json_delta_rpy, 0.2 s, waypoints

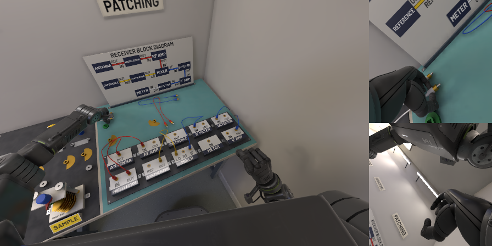R 277 -187 1086, 91 42 8, -24 35 91, 12, tips 14 22 90, 14 57 91, 5 36 63, -8 34 55, -18 33 50. L 654 347 851, 6 1 -100, -99 -15 -6, 2, tips 14 -28 91, 15 -49 92, 5 -37 62, -8 -34 56, -18 -33 50. Base. Head -8 53. Camera 125 -10 1450, 59 -9 -80, -14 -99 0

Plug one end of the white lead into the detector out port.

{"right": {"position": {"x": 0.0, "y": 0.1, "z": 0.0}, "thumb": {"thumb_x": -0.1, "thumb_y": -0.6, "thumb_z": 0.1}, "index": {"index_x": -0.1, "index_y": -0.1, "index_z": 0.0}, "middle": {"middle_x": 0.0, "middle_y": -0.1, "middle_z": 0.4}, "ring": {"ring_x": -0.1, "ring_y": 0.2, "ring_z": -0.6}, "little": {"little_x": 0.3, "little_y": 0.0, "little_z": -0.7}}, "left": {"position": {"x": -0.1, "y": 0.0, "z": -0.2}, "grip": 0.00, "thumb": {"thumb_x": 3.0, "thumb_y": -22.0, "thumb_z": -16.0}, "index": {"index_x": 5.0, "index_y": 20.0, "index_z": -17.0}, "middle": {"middle_x": 0.0, "middle_y": 0.0, "middle_z": -3.0}, "ring": {"ring_x": 0.0, "ring_y": 0.0, "ring_z": -2.0}, "little": {"little_x": 0.0, "little_y": 0.0, "little_z": -1.8}}}
